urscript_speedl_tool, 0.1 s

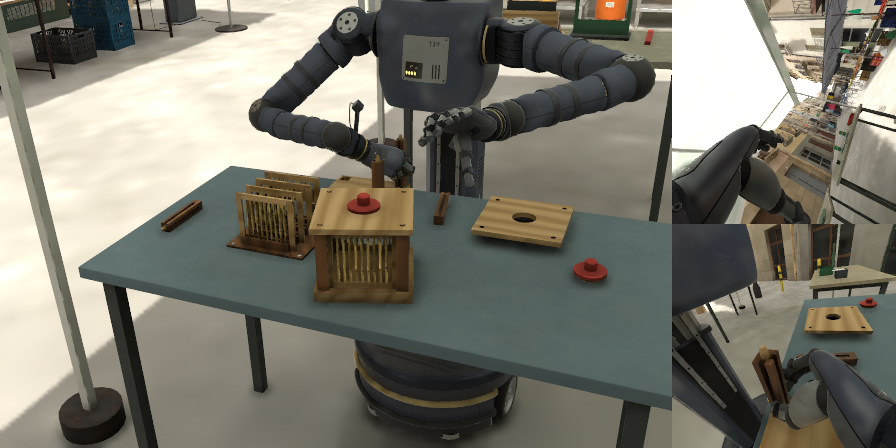R 135 709 1755, 33 71 63, 89 -1 -45, 21, tips 16 29 125, 24 64 126, 6 64 126, -10 42 58, -22 40 53. L 171 450 1145, -27 40 -88, 67 73 12, 96, tips 15 12 123, 21 -106 124, 4 -106 125, -13 -107 122, -28 -104 102. Base. Camera 783, -2 44 90, 100 5 0

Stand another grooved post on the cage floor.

speedl(in_tool([0.005, -0.001, 0.001, 0.00, 0.00, 0.00]), a=5) # right
rq_move(190) # right
set_thumb([-0.005, -0.019, 0.000]) # right
set_index([0.001, 0.021, -0.001]) # right
set_middle([0.000, 0.021, 0.000]) # right
set_ring([0.000, 0.000, 0.000]) # right
set_little([0.000, 0.000, 0.000]) # right
speedl(in_tool([0.000, 0.000, 0.000, 0.00, 0.00, 0.00]), a=5) # left
rq_move(0) # left
set_thumb([0.000, 0.000, 0.000]) # left
set_index([0.000, 0.000, 0.000]) # left
set_middle([0.000, 0.000, 0.000]) # left
set_ring([0.000, 0.000, 0.000]) # left
set_little([0.000, 0.000, 0.000]) # left
set_base([0.000, 0.000, 0.00])
